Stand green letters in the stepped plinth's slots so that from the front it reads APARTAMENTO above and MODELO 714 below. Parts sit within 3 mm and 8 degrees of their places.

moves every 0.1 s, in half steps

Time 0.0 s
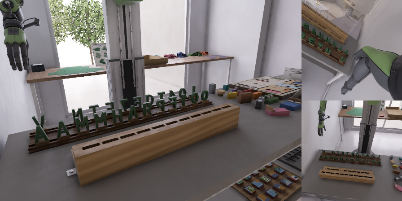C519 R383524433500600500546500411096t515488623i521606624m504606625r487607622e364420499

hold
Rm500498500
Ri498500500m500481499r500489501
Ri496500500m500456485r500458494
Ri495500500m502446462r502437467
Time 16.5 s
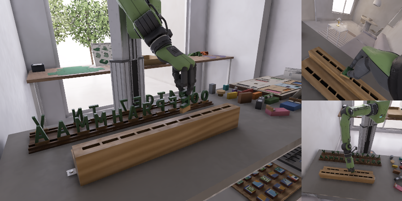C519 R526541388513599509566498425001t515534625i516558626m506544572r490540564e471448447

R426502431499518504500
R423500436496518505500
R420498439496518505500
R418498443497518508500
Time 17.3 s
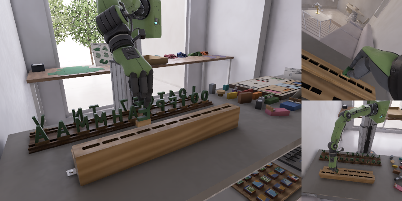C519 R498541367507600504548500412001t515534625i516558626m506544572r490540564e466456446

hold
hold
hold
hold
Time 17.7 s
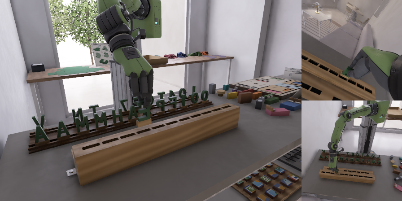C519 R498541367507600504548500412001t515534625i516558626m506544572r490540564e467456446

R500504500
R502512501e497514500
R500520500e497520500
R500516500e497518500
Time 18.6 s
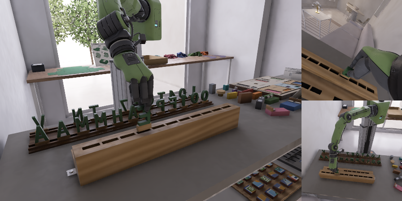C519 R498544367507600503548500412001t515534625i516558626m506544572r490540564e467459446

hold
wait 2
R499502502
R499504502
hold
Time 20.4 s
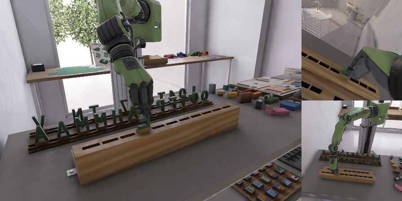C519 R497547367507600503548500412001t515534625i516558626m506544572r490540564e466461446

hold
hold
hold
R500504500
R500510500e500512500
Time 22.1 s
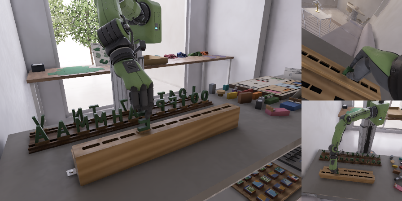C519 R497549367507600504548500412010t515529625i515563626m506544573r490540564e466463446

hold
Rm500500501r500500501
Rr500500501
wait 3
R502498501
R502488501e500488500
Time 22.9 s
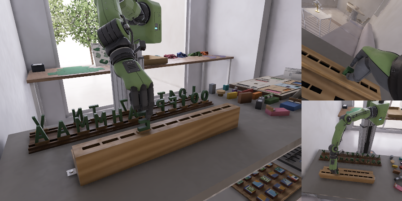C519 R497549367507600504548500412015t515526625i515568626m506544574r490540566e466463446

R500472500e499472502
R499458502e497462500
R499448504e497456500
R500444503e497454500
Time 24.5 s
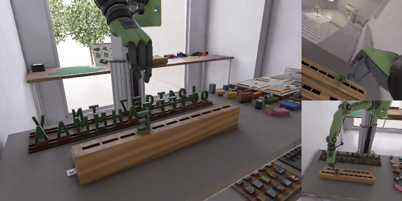C519 R497525367507600504548500412015t515526625i515568626m506544574r490540566e466439446

R442528525508496499500
R422538532511494498500
R417540536512494497500
R417542539511496495500
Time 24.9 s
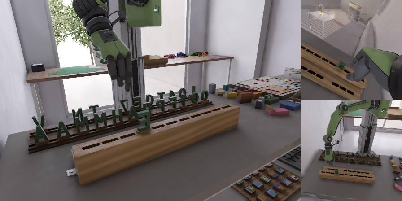C519 R482532374508599511551505414015t515526625i515568626m506544574r490540566e456444448

R419540540510496497500
R419540540507496498500
R419540540505496496500
R418542541504496495500
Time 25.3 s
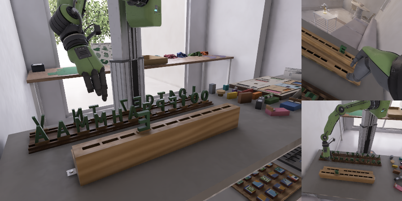C519 R465541383510598517554508416015t515526625i515568626m506544574r490540566e444451453

R419542543
R422544542
R426546540498500499500
R436548537494502501500
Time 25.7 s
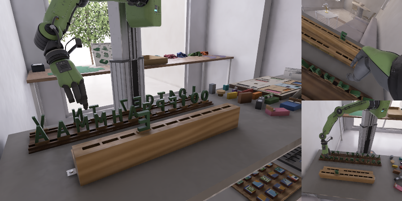C519 R447551391512598517555507417015t515526625i515568626m506544574r490540566e434460460

R449546532490504503500
R470544520489504505500
R489542512490506507500
R499536502490506507500
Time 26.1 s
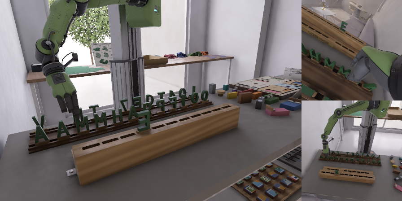C519 R440561396510599509552503414015t515526625i515568626m506544574r490540566e428466465

R502526501489506505500
R500516503
hold
hold
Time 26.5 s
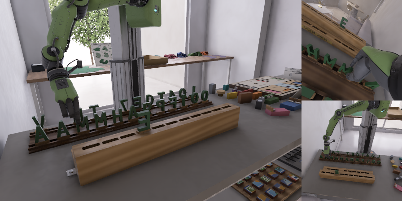C519 R440565396508600504549500413015t515526625i515568626m506544574r490540566e427469467

R501498498
hold
hold
Rt500506500i500494500
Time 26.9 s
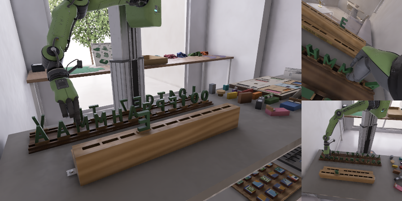C519 R440565396508600504549500413015t515526625i515568626m506544574r490540566e427469467

hold
Rt500506500i500493500m500500501
Rt500505500i501493500
Rt500505500i501493500
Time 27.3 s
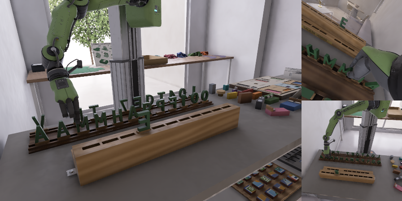C519 R440565396508600504549500413005t515532625i515561626m506544574r490540566e427469467

Rt500505500i501493500
Rt500502499i500496499m500500499
Rt500502499m500500498r500500499
R498492499501500498500i501497498r500500498
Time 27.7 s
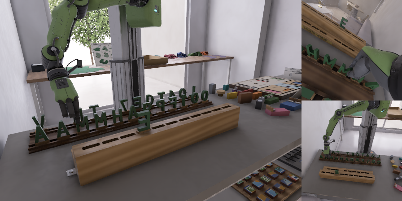C519 R440565396508600504549500413002t515533625i516557626m506544574r490540566e427469467

R495478496506500495500m500500498
R499466492509500491500
R511458485509498491500
R529454477508498493500
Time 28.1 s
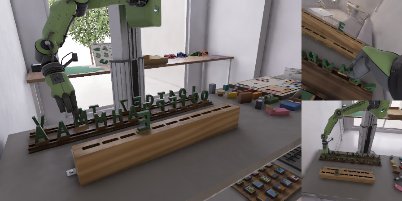C519 R440558394513599510550502413002t515533625i516557626m506544572r490540564e429466465

R551450468507496498500
R569452466
R580456465502496501500
R583458464500496503500
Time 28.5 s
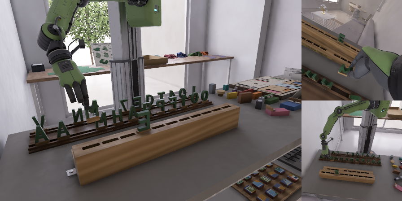C519 R454548387513598514552505415002t515533625i516557626m506544572r490540564e436458458

R585458465500498503500
R586460467500500503500
R587462469498500503500
R588462471495500504500
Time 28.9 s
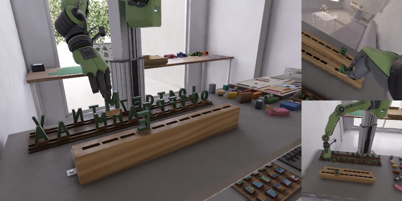C519 R473540380511599513553506415002t515533625i516557626m506544572r490540564e447450452

R589460473495502504500t502503499i500498499r500501499
R589462476493504502500
R589464476493504502500
R585466478492504501500
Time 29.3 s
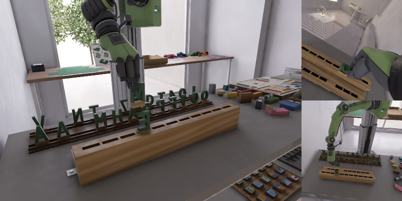C519 R490533375509599509551504414002t516534624i516558626m506544572r490541563e460442447

R577472482492504501500
R554480487492502501500
R525490493
Rt499503499
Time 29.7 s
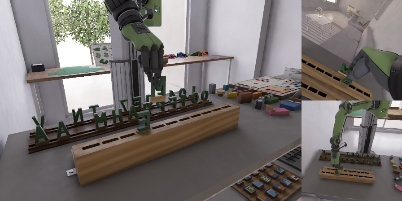C519 R504527371507600503549499413002t516534624i516558626m506544572r490541563e468438446

hold
R499500502501500498500
hold
hold
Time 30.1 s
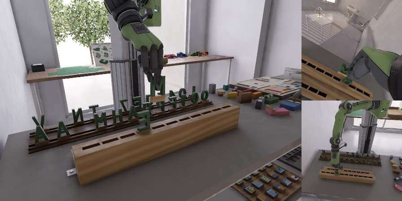C519 R504527371508600504549499413002t515534624i516558626m506544572r490541563e468438446

R500490500507502498500
R498482499511502495500
R500486500508502499500
R502496501503500500500
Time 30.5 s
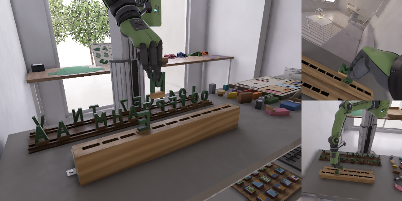C519 R504525371510599509548503412002t515534624i516558626m506544572r490541563e469437446

hold
hold
hold
R500498500
hold
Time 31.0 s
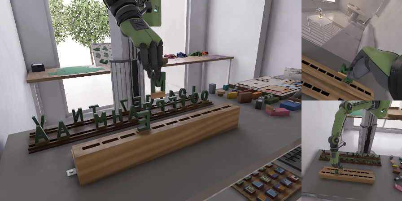C519 R504525371510599509548503413002t515534624i516558626m506544572r490541563e469438446

hold
hold
R500504500
R500516500e503516500
R500532500e503532500
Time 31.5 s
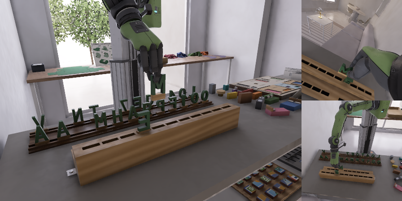C519 R504527371510599509548503413002t515534624i516558626m506544572r490541563e469439446

R500546500e503542500
R501554498e503546500
R501554498e503546500
R501548498e503544500
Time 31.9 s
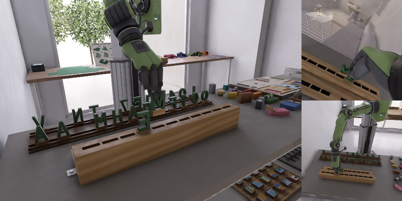C519 R504539371509599509548503412002t515534624i516558626m506544572r490541563e469449446

R501544498e500544500
R501536498e500542500
R500524497e499532502
hold
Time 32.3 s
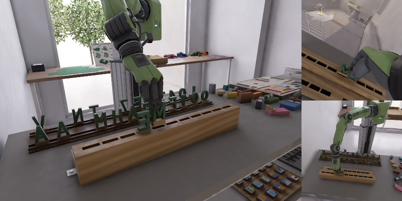C519 R504546371510599509548503413002t515534624i516558626m506544572r490541563e469458446

hold
hold
R500500503
hold
hold
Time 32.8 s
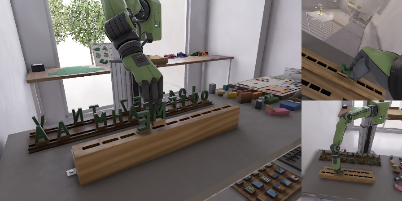C519 R504545371510599509548503413002t515534624i516558626m506544572r490541563e469458446

hold
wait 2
R500502500
R500512500e500512500
R502524501e500524500
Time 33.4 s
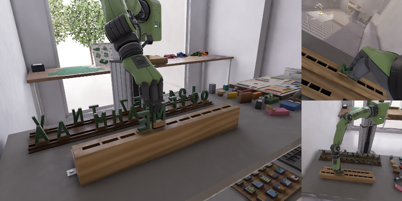C519 R504546371510599509548503413002t515534624i516558626m506544572r490541563e469459446

R500524500e500526500
R500512500
hold
hold
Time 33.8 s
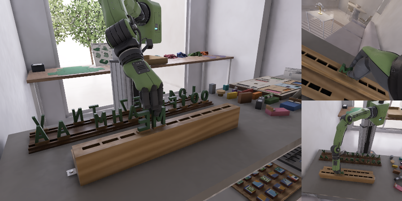C519 R504550371510599509548503413002t515534624i516558626m506544572r490541563e469462446

hold
hold
Rt500502500
R500500500t500501500i500499500
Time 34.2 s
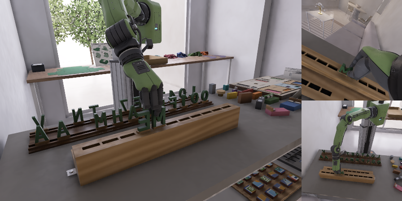C519 R504550371510599509548503413002t515534624i516558626m506544572r490541563e469462446

Rt500499500i500501500
Rt500498500i500502500
Rt500497500i500503500
Rt500496500i499505500
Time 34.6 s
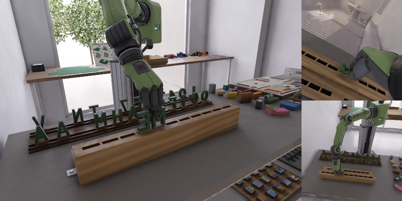C519 R504550371510599509548503413006t515531624i516560626m506544572r490541563e469462446

Rt500494500i499508500m500500501r500500501
Rm500500502r500499502
hold
Rr500500502
Rr500500501
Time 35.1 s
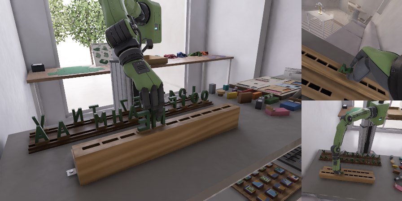C519 R504550371510599509548503413015t515526624i515567626m506544574r490540565e469462446

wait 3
R500496500
R500484500e500486500
R500470500e500470500
R500466503e500464500
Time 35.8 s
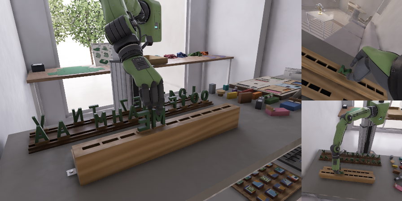C519 R504546371510599509548503413015t515526624i515567626m506544574r490540566e469459446

R500474503e500472500
hold
R500498500
hold
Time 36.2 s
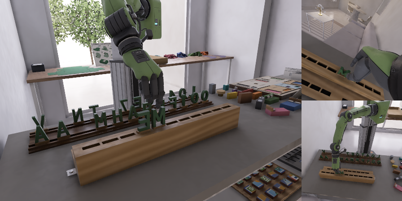C519 R504543371510599509548503413015t515526624i515567626m506544574r490540566e469456446

hold
hold
R463492500504498495500
R424488499508498493500
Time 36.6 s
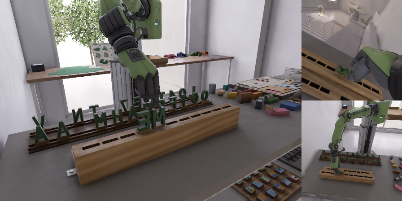C519 R499542371512599511549504413015t515526624i515567626m506544574r490540566e466456446

R399496506509496491500
R393504514509494491500
R394512519508496493500
R398518524506496495500
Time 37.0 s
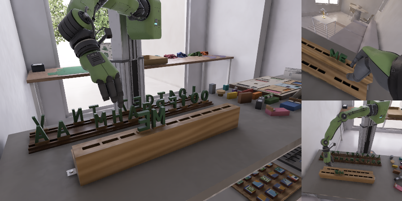C519 R476543374517597517552506415015t515526624i515567626m506544574r490540566e453463449

R398522527
R399522530502498497500
R399522533
R400524536500498497500
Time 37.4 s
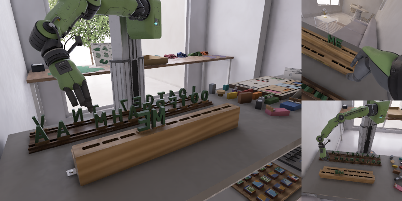C519 R454548380519596519554506416015t515526624i515567626m506544574r490540566e442471454

R404526536498500499500
R404530536497502500500
R412532535493502502500
R428536531492502504500
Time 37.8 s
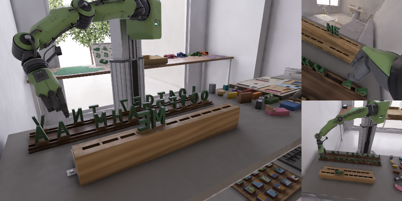C519 R434555388519597515553503415015t515526624i515567626m506544574r490540566e434479460

R453538523494504505500
R476540512494506505500
R494538505494506505500
R500530503495504506500
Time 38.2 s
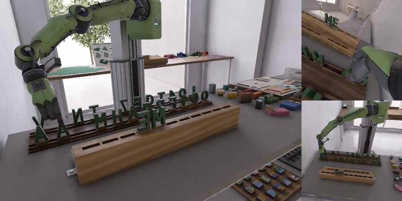C519 R429563390517598511550501414015t515526624i515567626m506544574r490540566e430483464

R500516500496502505500
R500504500
hold
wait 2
Rt500505500i500495500
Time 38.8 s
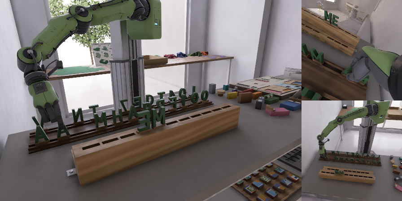C519 R429565390515598509550501413015t515526624i515567626m506544574r490540566e430484464

Ri500494500
Rt500505500i500494500
Rt500504500i501494500
Rt500504500i501494500
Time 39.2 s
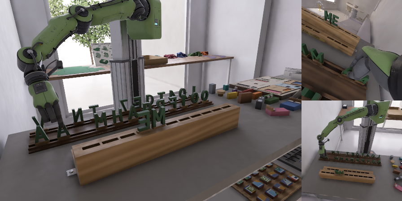C519 R429565390515598509550501413004t515532624i516559626m506544574r490540566e430484464

Rt500505500i501494500
Rt500503500i500495500
Rt500502499i500497499r500500499
R500498500m500499499
